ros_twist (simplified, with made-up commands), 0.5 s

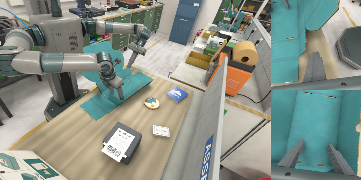R 678 -55 29, 1 34 -94, 100 -2 0, 70. L 541 210 48, -1 -57 -82, -100 2 -1, 0. Base. Camera 1092 -506 584, -42 65 -64, 78 62 12

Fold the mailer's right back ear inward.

right_twist: {linear: {x: 0.000, y: 0.000, z: 0.000}, angular: {x: 0.00, y: 0.00, z: 0.00}}
right_gripper: {position: 0.070}
left_twist: {linear: {x: 0.076, y: -0.067, z: 0.000}, angular: {x: 0.00, y: 0.02, z: 0.00}}
left_gripper: {position: 0.000}
cmd_vel: {linear: {x: 0.000, y: 0.000}, angular: {z: 0.000}}
